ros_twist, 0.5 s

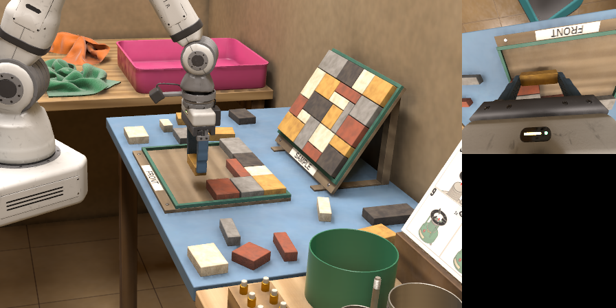R 324 -267 75, 1 0 -100, 45 89 1, 76. Camera -619 -1353 661, 64 67 -37, 73 -68 5

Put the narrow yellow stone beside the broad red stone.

twist: {linear: {x: -0.020, y: -0.061, z: -0.020}, angular: {x: 0.00, y: -0.01, z: 0.07}}
gripper: {position: 0.067}
